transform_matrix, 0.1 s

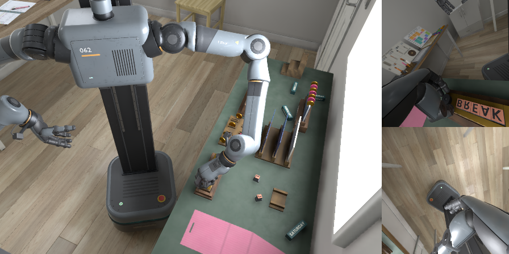R 249 -181 215, -9 91 -39, -20 -40 -89, 96, tips 17 -13 122, 29 106 123, 6 107 125, -18 107 121. L 414 306 59, 0 0 -100, -23 97 0, 29, tips 17 -24 123, 26 -69 125, 6 -70 124, -13 -40 67. Base. Camera 975 137 1009, -66 12 -74, 15 99 2
right matrix: 0.975 -0.202 -0.094 0.249 0.004 -0.404 0.915 -0.181 -0.223 -0.892 -0.393 0.215; gripper: 0.096; thumb: 0.017 -0.013 0.122; index: 0.029 0.106 0.123; middle: 0.006 0.107 0.125; ring: -0.018 0.107 0.121
left matrix: -0.974 -0.227 0.002 0.414 -0.227 0.974 -0.003 0.306 -0.002 -0.004 -1.000 0.059; gripper: 0.029; thumb: 0.017 -0.024 0.123; index: 0.026 -0.069 0.125; middle: 0.006 -0.070 0.124; ring: -0.013 -0.040 0.067
base: 0.000 0.000 0.000

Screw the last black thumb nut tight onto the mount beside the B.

left matrix: -0.978 -0.210 0.002 0.414 -0.210 0.978 -0.003 0.306 -0.002 -0.004 -1.000 0.059; gripper: 0.023; thumb: 0.017 -0.027 0.123; index: 0.026 -0.064 0.125; middle: 0.006 -0.066 0.124; ring: -0.013 -0.040 0.066
